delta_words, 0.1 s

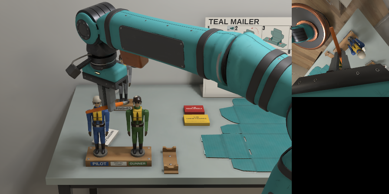R -96 500 909, 6 100 7, -80 0 60, 10. Base. Camera 718, 0 46 89, 100 0 0

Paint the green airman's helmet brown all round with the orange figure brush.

R right 9 cw 1 close 10 B500500500
